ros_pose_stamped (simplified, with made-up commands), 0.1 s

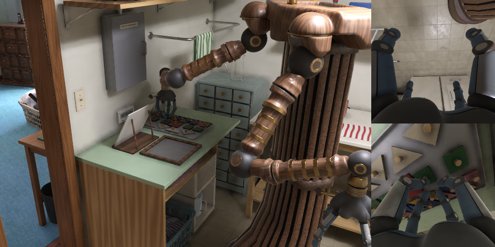R 428 -798 56, 0 -1 -100, -49 -87 1, 30, tips 0 -25 179, 25 0 179, 0 25 179, -25 0 179. L 80 622 137, 0 0 -100, 0 -100 0, 195, tips 0 110 179, 110 0 179, 0 -110 179, -110 0 179. Base. Camera 823 1430 959, -21 -89 -39, -97 23 1
right_pose: {position: {x: 0.4284, y: -0.7984, z: 0.0556}, orientation: {x: 0.968, y: -0.252, z: -0.001, w: 0.004}}
right_gripper: {position: 0.0301}
right_thumb: {thumb_x: 0.0000, thumb_y: -0.0251, thumb_z: 0.1789}
right_index: {index_x: 0.0246, index_y: 0.0000, index_z: 0.1788}
right_middle: {middle_x: 0.0000, middle_y: 0.0246, middle_z: 0.1788}
right_ring: {ring_x: -0.0246, ring_y: 0.0000, ring_z: 0.1788}
left_pose: {position: {x: 0.0797, y: 0.6216, z: 0.1369}, orientation: {x: 1.000, y: 0.000, z: 0.000, w: 0.001}}
left_gripper: {position: 0.1954}
left_thumb: {thumb_x: 0.0000, thumb_y: 0.1097, thumb_z: 0.1789}
left_index: {index_x: 0.1098, index_y: 0.0000, index_z: 0.1788}
left_middle: {middle_x: 0.0000, middle_y: -0.1098, middle_z: 0.1788}
left_ring: {ring_x: -0.1098, ring_y: 0.0000, ring_z: 0.1788}
base: {forward: 0.0000, left: 0.0000, turn_left: 0.000}

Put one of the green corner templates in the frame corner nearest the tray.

right_pose: {position: {x: 0.4288, y: -0.7964, z: 0.0580}, orientation: {x: 0.971, y: -0.240, z: -0.002, w: -0.001}}
right_gripper: {position: 0.0304}
right_index: {index_x: 0.0253, index_y: 0.0000, index_z: 0.1785}
right_middle: {middle_x: 0.0000, middle_y: 0.0253, middle_z: 0.1785}
right_ring: {ring_x: -0.0253, ring_y: 0.0000, ring_z: 0.1785}
left_pose: {position: {x: 0.0797, y: 0.6215, z: 0.1370}, orientation: {x: 1.000, y: 0.000, z: 0.000, w: 0.001}}
